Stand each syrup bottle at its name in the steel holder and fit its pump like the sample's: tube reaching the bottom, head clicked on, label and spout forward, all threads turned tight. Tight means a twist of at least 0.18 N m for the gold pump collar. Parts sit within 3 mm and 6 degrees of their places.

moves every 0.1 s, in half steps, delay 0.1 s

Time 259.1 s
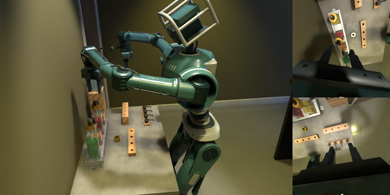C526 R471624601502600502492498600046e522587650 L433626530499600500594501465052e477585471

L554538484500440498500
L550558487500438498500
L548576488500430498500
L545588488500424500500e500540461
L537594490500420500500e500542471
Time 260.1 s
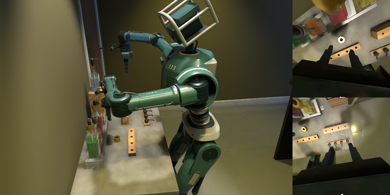C526 R471624601502600502492498600046e522587650 L454670524499600499546501589052e477608452

L506600499500450500500
L504584499500472500500
L500558500
L500534500
L500516500
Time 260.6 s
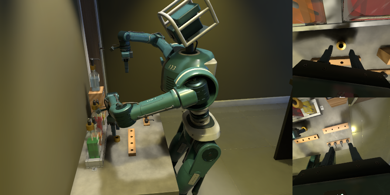C526 R470624601502600502492498600046e522587650 L455690523499600499522501598052e479620454

hold
hold
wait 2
L500510500
L502524500502498500500
L502538500
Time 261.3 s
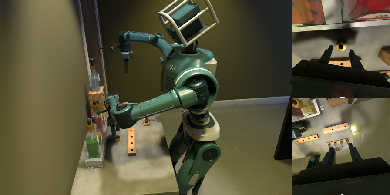C526 R471624601502600502492498600046e522587650 L455692523499600499522501598052e480621454

L500542500500500500500
L500536502
L500524500
L500512498
hold
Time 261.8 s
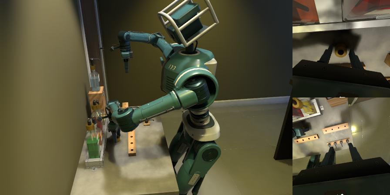C526 R470624601502600502492498600046e522587650 L455701523499600500522500598052e481625456

hold
L500500500500500500472
hold
hold
hold
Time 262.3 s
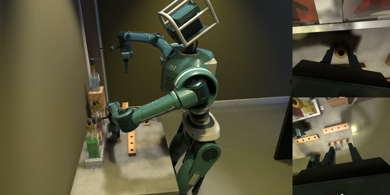C526 R470624601502600502492498600046e522587650 L455701523499600500522500598039e481626456

hold
hold
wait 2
L500486500e495486497
L500468500500496500500
L500442498500484500500
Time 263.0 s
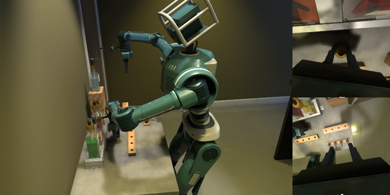C526 R470624601502600502492498600046e522587650 L455699523499600500522500598035e481625455

L498422498500472500500
L496418499500454498500
L495424497500438498500e492466491
L492424493500426500500e492464491
L490418492500418500500
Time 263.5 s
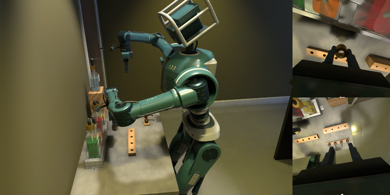C526 R470624601502600502492498600046e522587650 L454679523499600500480500598035e479616452

L485418489500414498500
L481420486500414498500
L475422481500414500500
L471424478500414500500e498460488
L464432473500414500500
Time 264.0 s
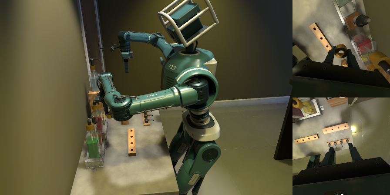C526 R471624601502600502492498600046e522587650 L448654518499600500411499545035e477605449

L454438467500414500500
L447446460500416500500
L442454457500422500500
L445476461500446500500
L455500469498470500500
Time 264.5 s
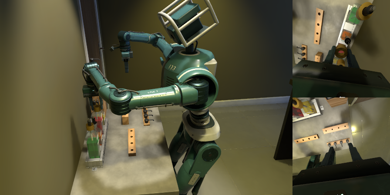C526 R470624601502600502492498600046e522587650 L435641509500600500402500478035e477599447

L474520483498486500500
L493526495
L500518500
hold
hold
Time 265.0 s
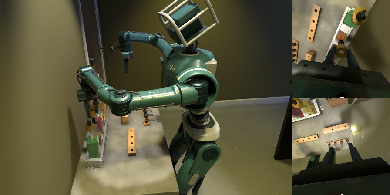C526 R470624601502600502492498600046e522587650 L430645505500600499405499469035e477601447

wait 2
L500512500
L500524500
L502538502e502514498
L502544502e503516495
L500536500e503514495
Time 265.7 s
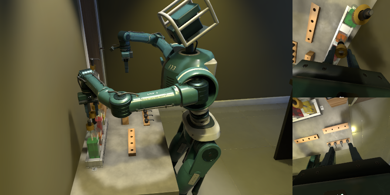C526 R470624601502600502492498600046e522587650 L431650506500600499405499469035e477603447

L500526500
hold
hold
L498500500
hold
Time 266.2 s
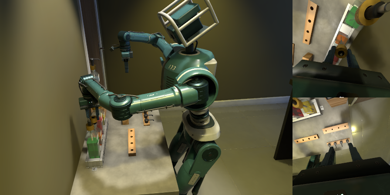C526 R471624601502600502492498600046e522587650 L431656506500600499405499469035e478605447

L500500500
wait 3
L500502500
L500506500
L500510500
L500510500
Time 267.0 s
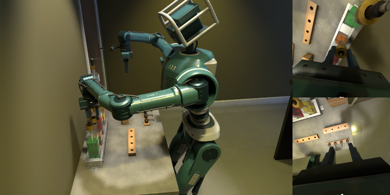C526 R470624601502600502492498600046e522587650 L431657506499600499405499469035e478606447

L500510500500502500500
L500512500
L500510500
L500510500
L500510500
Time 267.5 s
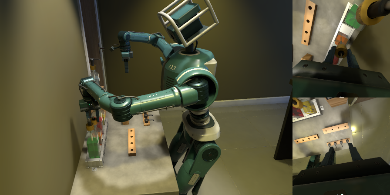C526 R470624601502600502492498600046e522587650 L431660506499600499405499470035e478607447

L500508502
L500508502
L500510500
L502510500
L502512500
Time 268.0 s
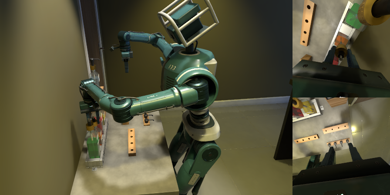C526 R471624601501600502492498600046e522587650 L431662506499600499405499470035e478608447

L500514500
L500500500
hold
hold
hold
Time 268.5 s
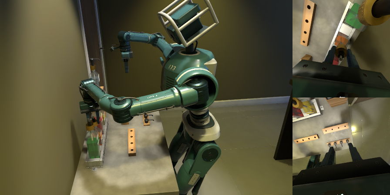C526 R471624601502600502492498600046e522587650 L431662506499600499405499470035e478608447

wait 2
L500500500500546502500
L500500500500592502500
L500502500500606500500
L498502500500606500500e500488498
L500502500500608502500
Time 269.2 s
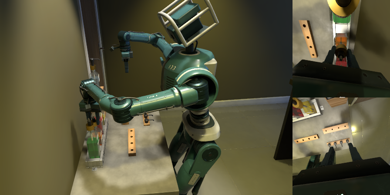C526 R470624601502600502492498600046e522587650 L431662506499600499403499524035e478608447

L500502500500610502500
L500502500500610500500
L498502500500608500500
L500502502500608500500e500494500
L500502502500608502500
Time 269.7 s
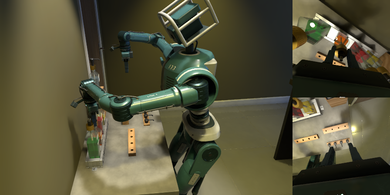C526 R470624601502600502492498600046e522587650 L430662506500600499471500596035e478607447

L500502500502608502500
L500502500502608500500e500494498
L500502502500608500500
L500502502500610500500
L500502500500610500500
